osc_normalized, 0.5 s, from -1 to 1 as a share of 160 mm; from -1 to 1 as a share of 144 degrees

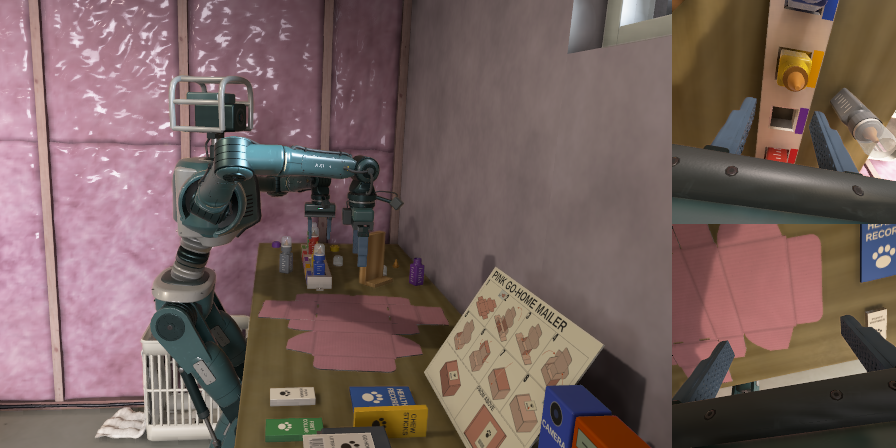R 434 -416 1081, 0 0 -100, 0 -100 0, 110. L 363 255 969, 0 0 -100, -100 3 0, 56. Base. Camera 283 -1680 1424, 7 98 -21, 100 -6 4

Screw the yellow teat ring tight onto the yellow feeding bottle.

[0.000, 0.000, 0.000, 0.000, 0.000, 0.000, -1.00, 0.168, 0.702, -0.176, -0.001, -0.001, 0.338, -0.04, 0.000, 0.000, 0.000]
